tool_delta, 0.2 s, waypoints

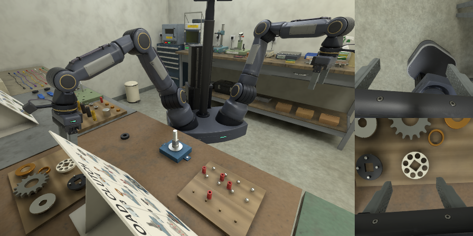R -381 360 455, -14 97 -18, -77 0 63, 73. L 620 242 724, 0 100 0, -79 0 -61, 110. Base. Camera 464, -1 49 87, 100 1 0

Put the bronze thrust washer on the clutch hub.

R539533520500505500500 L500500500 B500500500
